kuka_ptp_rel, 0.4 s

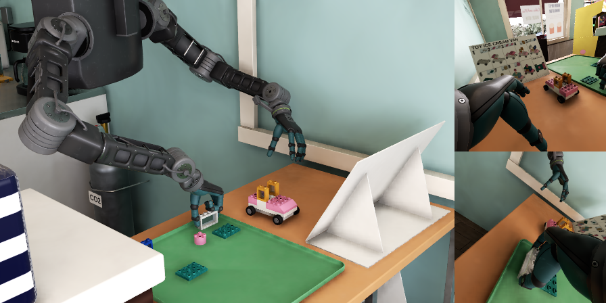R joints 50 55 -92 107 66 -29 -16, 403 -137 27, 0 0 -100, 37 93 0, 37, tips 15 12 124, 15 83 126, 7 44 70, -10 40 62. L joints 14 50 -32 98 83 -41 -13, 508 202 107, -8 -44 -90, -86 48 -16, 96, tips 15 12 123, 21 -106 124, 4 -106 125, -13 -107 122. Torso joints 471. Base. Camera 1085 -1497 776, -39 86 -34, 92 40 -3

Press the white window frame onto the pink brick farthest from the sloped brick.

R: PTP_REL {A1 1.17, A2 1.58, A3 0.88, A4 2.92, A5 0.11, A6 -1.97, A7 1.20}
R: GRIP(22.3)
R: SET_middle({middle_x 0.0, middle_y 0.1, middle_z -3.7})
R: SET_ring({ring_x 0.0, ring_y 1.0, ring_z -3.3})
